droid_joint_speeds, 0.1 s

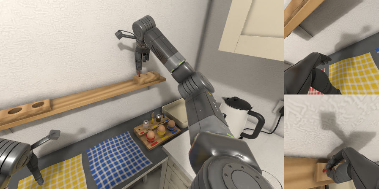R joints 95 62 -54 72 49 -102 39, 502 -560 380, 0 1 -100, 71 -71 0, 0, tips 15 37 124, 24 50 125, 6 54 125, -10 41 58, -21 41 53. L joints 53 3 -48 95 14 -103 50, 513 -17 135, 0 0 -100, -100 0 0, 96, tips 15 12 123, 21 -106 124, 4 -106 125, -13 -107 122, -28 -104 102. Torso joints 383. Base. Head -49 30. Camera 53 -72 598, 57 -65 -50, -75 -66 0

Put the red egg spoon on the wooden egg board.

[0.12, -0.09, 0.00, -0.12, -0.06, -0.07, -0.07, 1.00, 0.000, 0.000, 0.000, 0.000, 0.000, 0.000, 0.000, 0.000, 0.000, 0.000, 0.000, 0.000, 0.000, 0.000, 0.000, 0.00, 0.00, 0.00, 0.00, 0.00, 0.00, 0.00, 0.00, 0.000, 0.000, 0.000, 0.000, 0.000, 0.000, 0.000, 0.000, 0.000, 0.000, 0.000, 0.000, 0.000, 0.000, 0.000, 0.000, 0.000, 0.000, 0.00, 0.00, 0.00]
